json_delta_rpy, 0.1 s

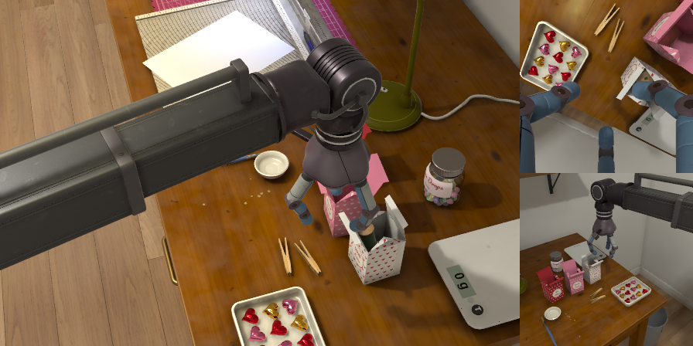R 455 627 202, 0 0 -100, 67 74 0, 62, tips 0 -39 147, 34 19 146, -33 19 147. Camera 695 34 1005, -34 57 -75, 88 48 -4

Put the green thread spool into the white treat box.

{"done": true}
